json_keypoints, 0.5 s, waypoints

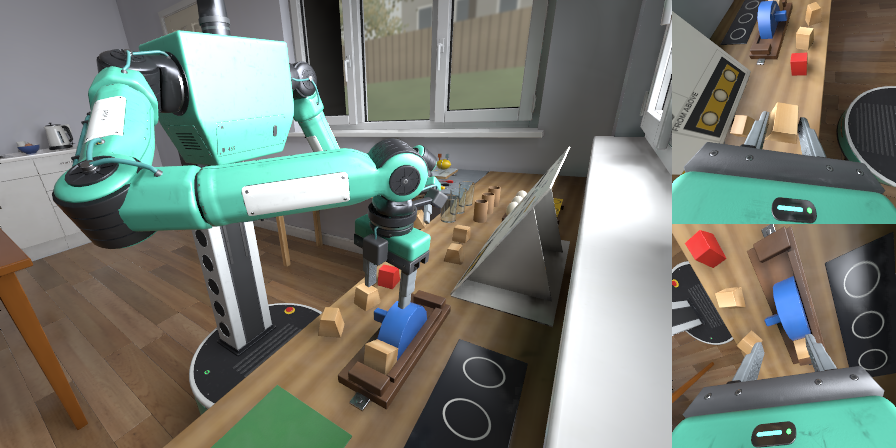R 639 -173 128, -13 7 -99, 97 -18 -14, 62. L 522 209 97, 27 -71 -65, -95 -8 -30, 43. Base. Camera 867 -570 430, -59 72 -37, 79 61 -8
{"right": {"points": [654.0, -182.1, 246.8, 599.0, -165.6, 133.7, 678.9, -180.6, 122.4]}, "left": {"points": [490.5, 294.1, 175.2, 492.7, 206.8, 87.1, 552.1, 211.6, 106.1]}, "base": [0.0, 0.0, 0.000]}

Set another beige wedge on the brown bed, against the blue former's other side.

{"right": {"points": [643.1, -115.4, 272.0, 578.7, -74.5, 170.6, 649.2, -108.3, 145.5]}, "left": {"points": [478.6, 279.0, 207.8, 501.6, 208.3, 109.9, 545.0, 201.4, 139.4]}, "base": [-0.4, 1.0, 0.001]}
